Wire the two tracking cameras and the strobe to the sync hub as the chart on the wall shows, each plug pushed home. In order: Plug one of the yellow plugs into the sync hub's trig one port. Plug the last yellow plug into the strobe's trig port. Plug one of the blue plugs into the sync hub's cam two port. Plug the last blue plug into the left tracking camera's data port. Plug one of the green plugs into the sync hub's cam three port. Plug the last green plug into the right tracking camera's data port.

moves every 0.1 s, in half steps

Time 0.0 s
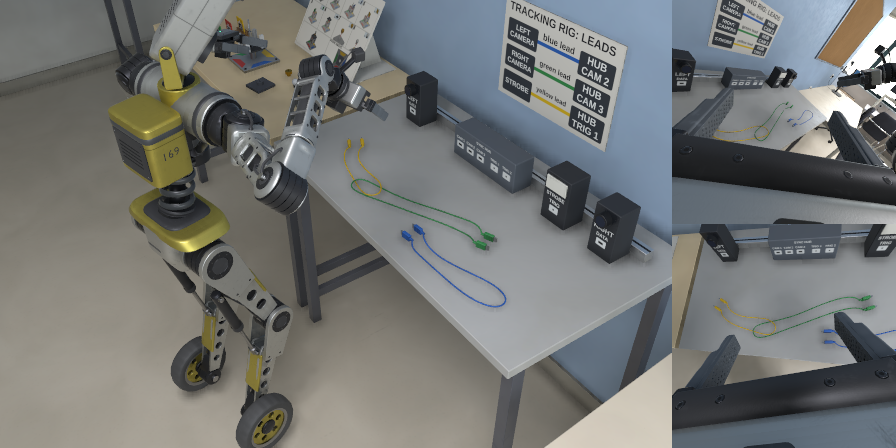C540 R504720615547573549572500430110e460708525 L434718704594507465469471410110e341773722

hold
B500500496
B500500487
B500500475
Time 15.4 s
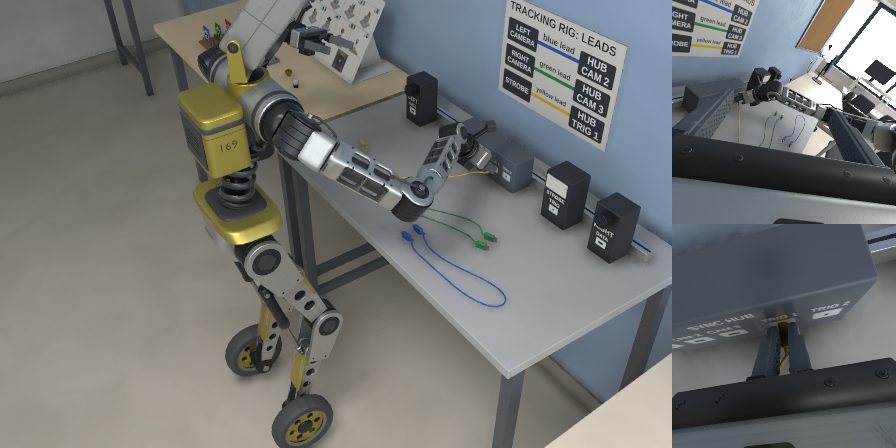C540 R592798657557575533550500414011e527757574 L491718694583507444448470420110e405773734

R497498499500500500514
hold
R497498499
R497500497
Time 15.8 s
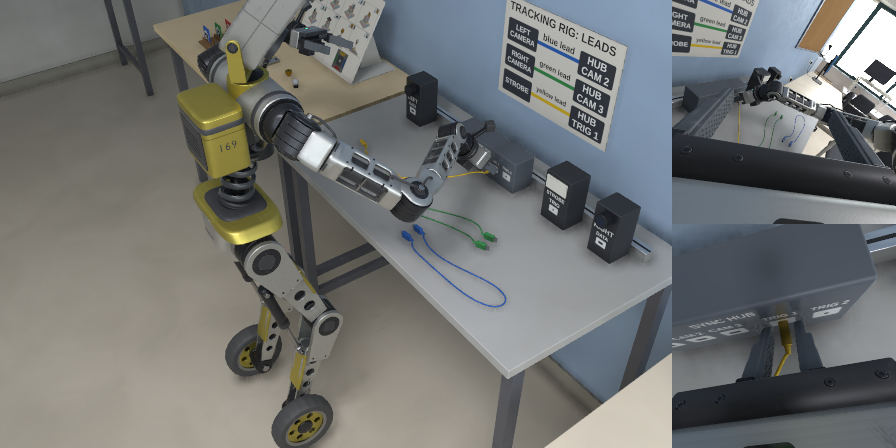C540 R591797656557575534551500414025e527757574 L491718694583507444448471420110e405773734

R494494496
R487482492
R480470490500500500503
R470454487500498500500
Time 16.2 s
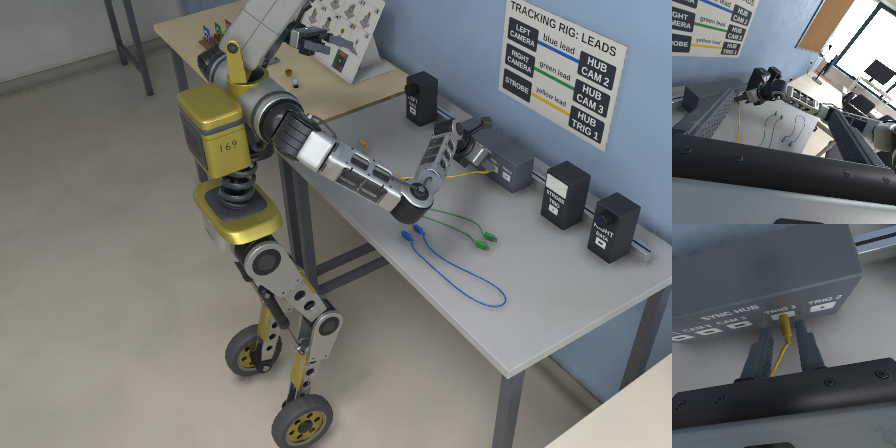C540 R587792654557575534551500414028e527756571 L491718694583507444448471420110e405773734

R459444491500494500500
R443446513502482499500
R429458539504468501506
R415474560506456500500
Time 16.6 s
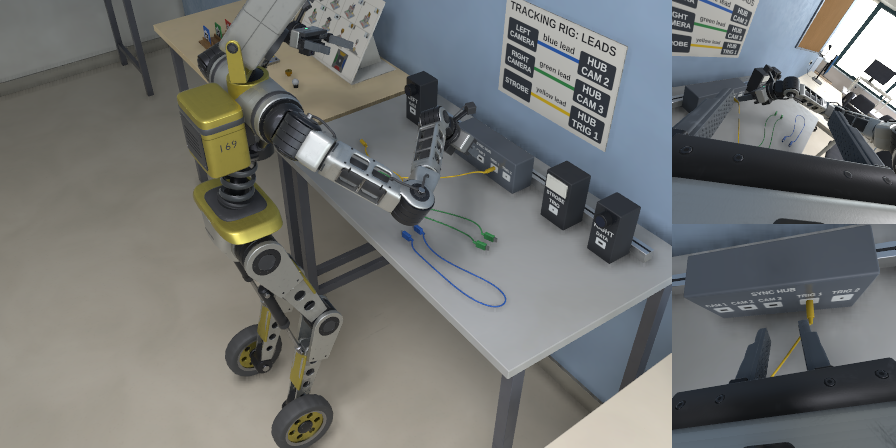C540 R574782659551574545565501424034e527753566 L491718694583507444448471420110e405773734

R405486574506448498506
R398496581506446498500
R399500583508444497506e505506526
R398508581508444499500e505506528
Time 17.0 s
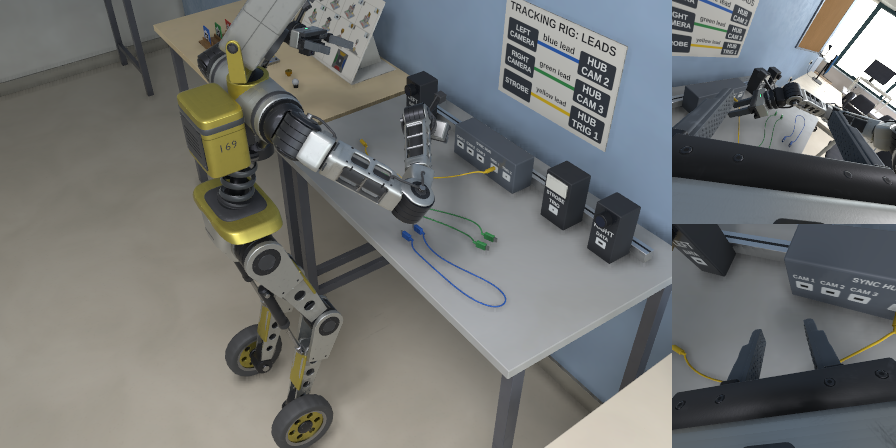C540 R552781677529570565590503456046e527755570 L491718694583507444448471420110e405773734

R399512576508446499506
R397520575508446499500
R397526575508444497500
R398532574508444497500
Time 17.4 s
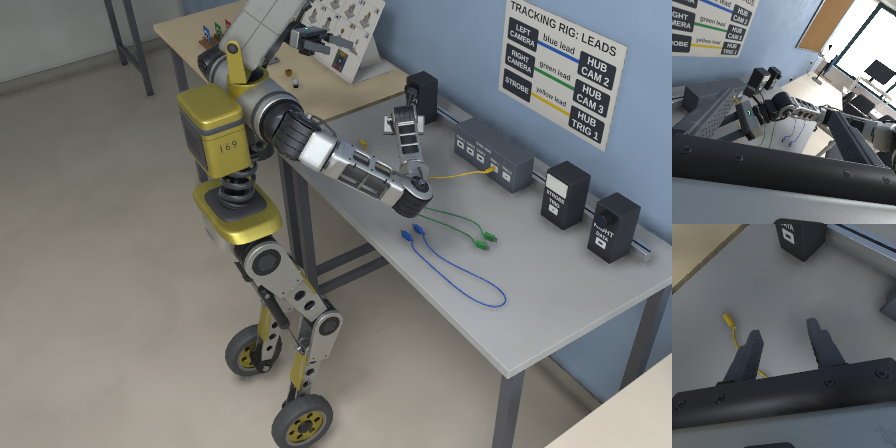C540 R530786693501566575600502497052e527758579 L491718694583507444448471420110e405773734

R400536572506446498500
R401540569506448498500
R407540563508450499505
R431534546506462500500
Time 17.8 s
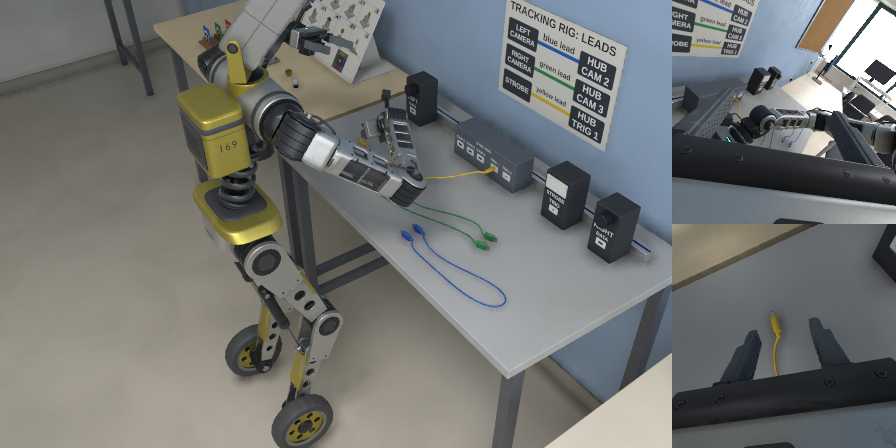C540 R509794708473563573594501534057e525762594 L491718694583507444448471420110e405773734

R457522529504476499497
R479510513
hold
R501502497500500500500
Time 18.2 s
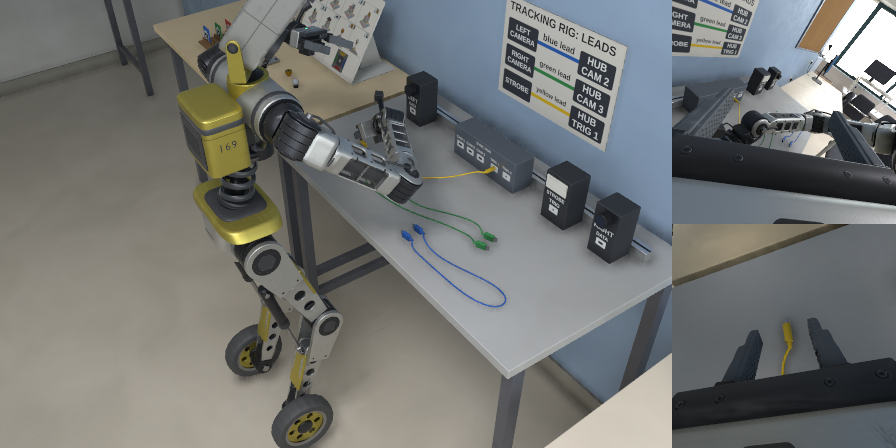C540 R505796711468562572591500541054e524763599 L491718694583507444448471420110e405773734

hold
R502500499
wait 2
R496510508500500500486
R491520518500500500472
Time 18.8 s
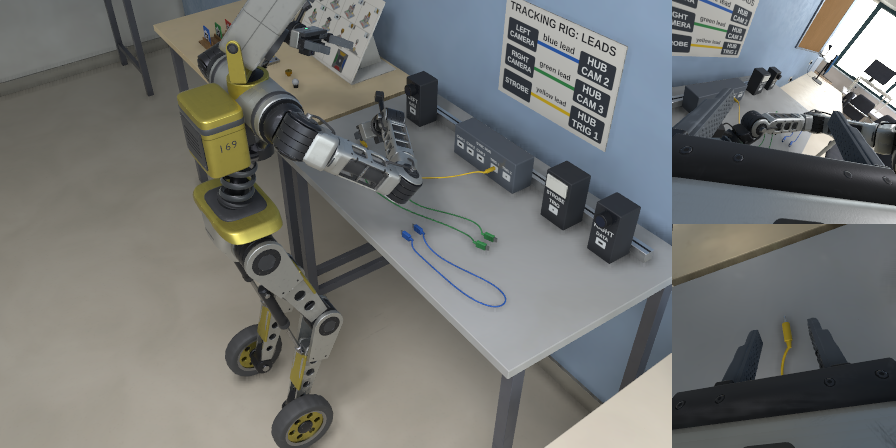C540 R505797711468562572591500541045e523763599 L491718694583507444448471420110e405773734

R488532521
R488536521
R492534515
R496526508500500500487
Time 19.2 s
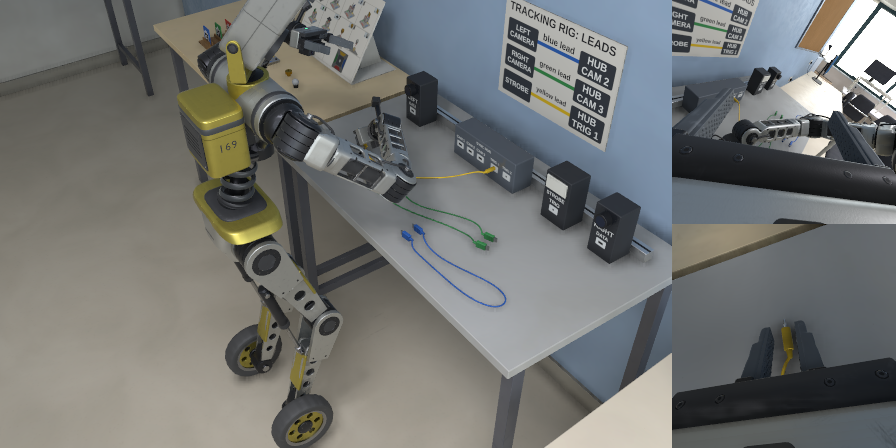C540 R503804715468562572591500541026e520766604 L491718694583507444448470420110e405773734

R497518503
hold
R500502500
R502502499499500498487
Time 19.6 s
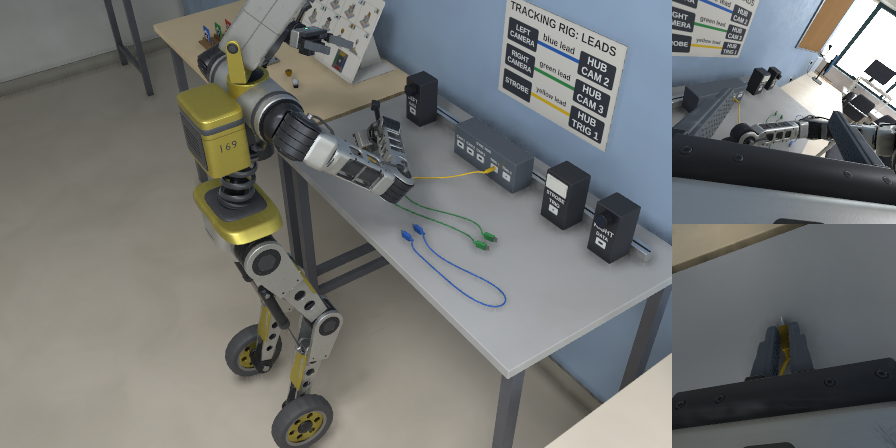C540 R503807716468562572591500541013e519767604 L491718694583507444448471420110e405773734

hold
hold
hold
R502492499
R504480499 L502502499
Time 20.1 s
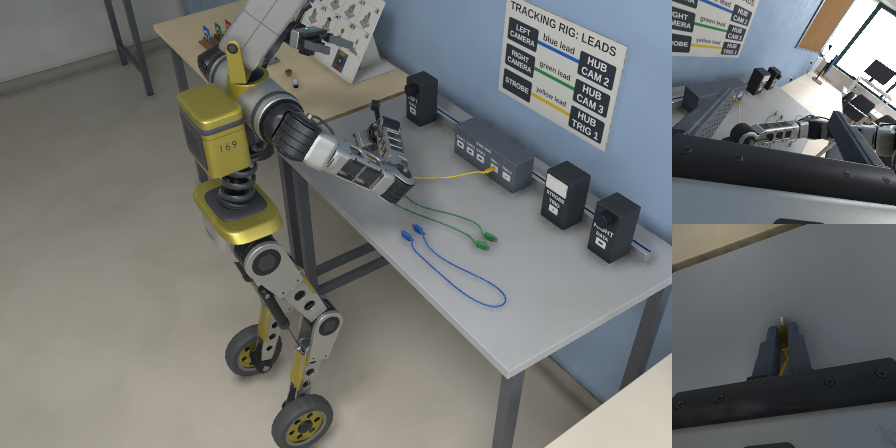C540 R503807715468562571591500541011e519767604 L491718694583507444448471420110e405773734

R511462490500504500500 L511510496503502501500
R525454475501510502500 L525522492505504503490
R549456452501520502500 L545542483509506503500
R567460431500526500500 L563560474514510504492
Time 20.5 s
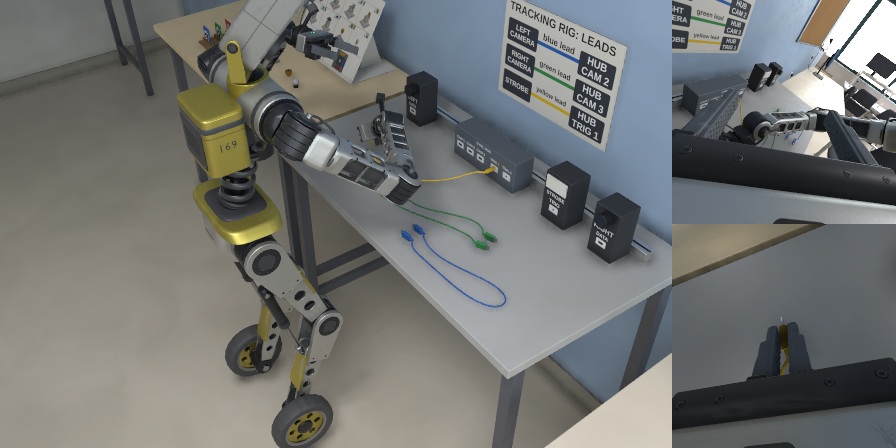C540 R509798710474562574594500533011e523764597 L497724692581511442447473420100e408774734

R579466421500530500500 L571568466516512505500
R584470417500532500500 L571574459517512507492
R585474414500532500500 L566576452517512507500
R585476414500532500500 L561576448517512507493
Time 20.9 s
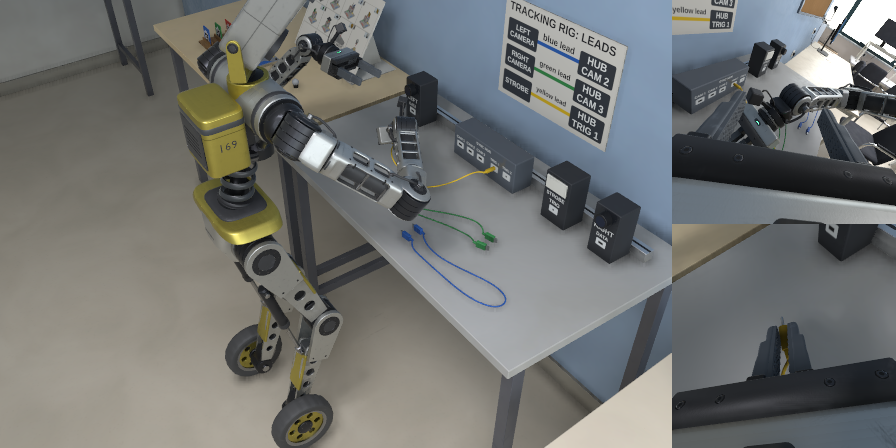C540 R527791691492562578599500510011e526760577 L512739683574521437440480423084e419776731

R585478414500532500500 L554574442517512507500
R584480412500532500500 L550574437517512507492
R584482412500534500500e490464425 L546574430517512507500e549512463
R586486412500534500500 L540574423519512506492e547514457
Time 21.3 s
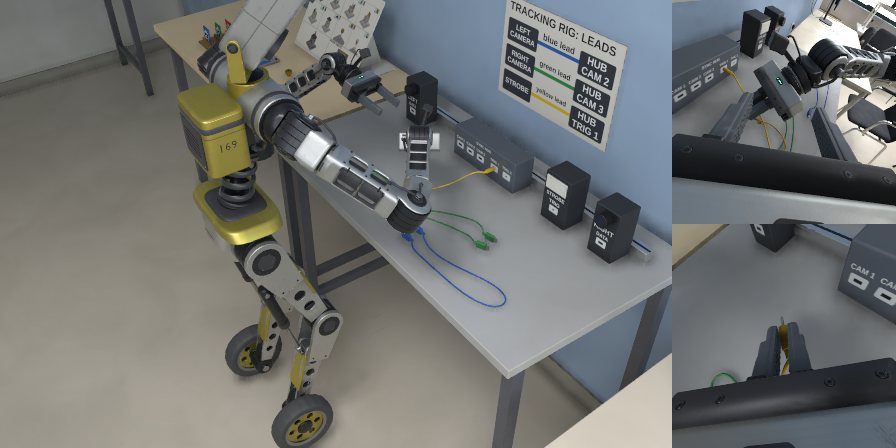C540 R543787675509562578599500488011e524753559 L522754671568532434434486426069e429778724

R586488412500532500500 L533576417519512506500
R584490412500532500500 L529576412516512505493
R584492412500534500500 L525574405516512505500
R586494410500534500500 L519574399517512507500
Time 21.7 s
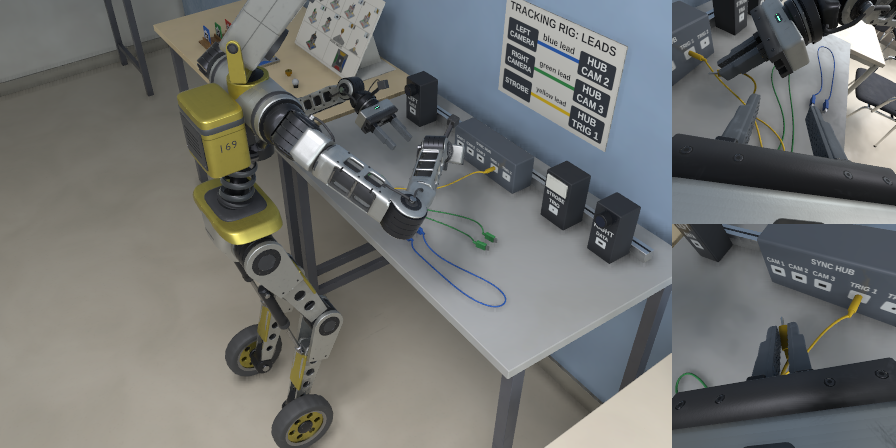C540 R564784653530562572592500461011e520746546 L530772650559545433427493432054e439780714

R586496410500532500500 L514574392517512507500
R584498411500532500500 L508574387517512507500
R585500408500534500500 L503572385516510505500
R584504406497534499500 L499566391515510506500
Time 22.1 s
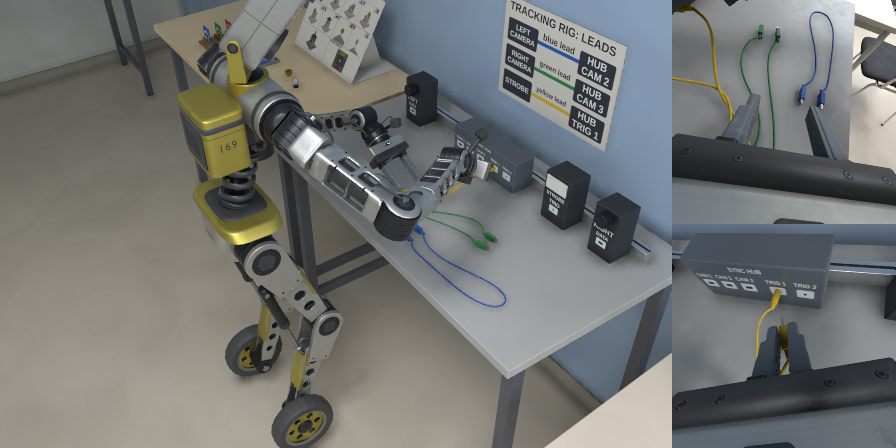C540 R582783633547562563580501440011e517741539 L532789626550556434421499438054e447781700

R583504409499532498500e493482485 L497548415510508505500
R583508409500532500500e497484491 L499530446508504504500
R583510409500534500500 L500514475
R579514414500532500500 L499504492
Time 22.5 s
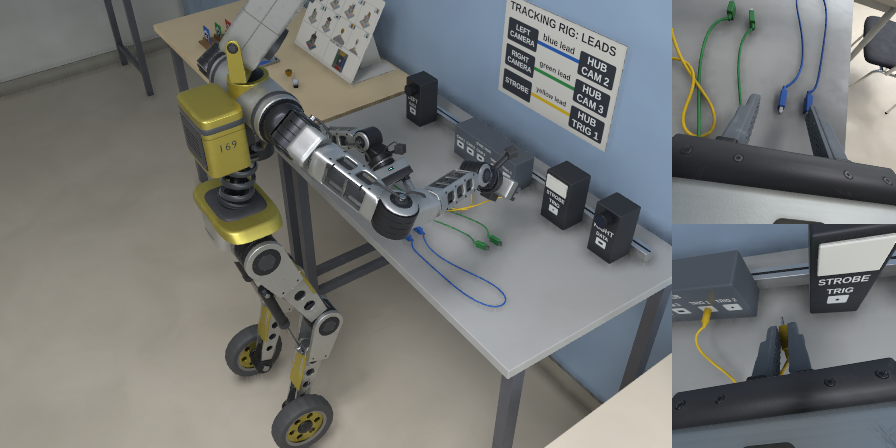C540 R600785613561562549562501422011e516738536 L531796612546562436419500442054e451780691

R566526433500526500500
R553536457497518499500
R539544483497510499500
R526544502
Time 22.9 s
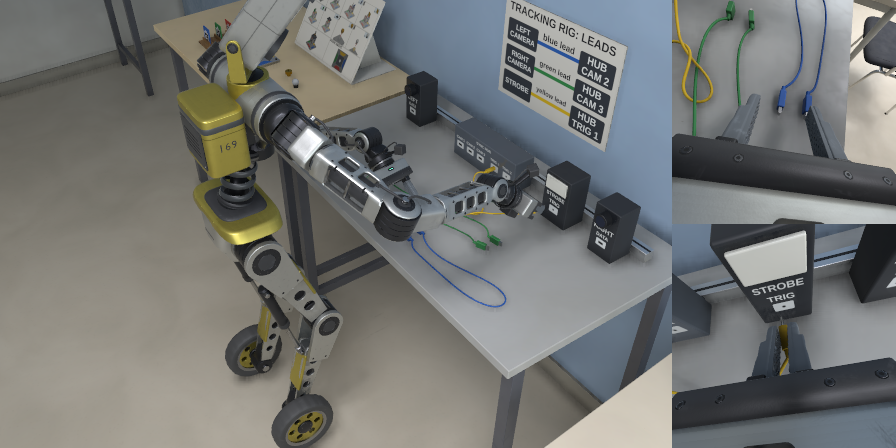C540 R612792602567562540551500414011e517742540 L531796612546561436419500441054e451780691

R515532508
R508518506
hold
R503502501
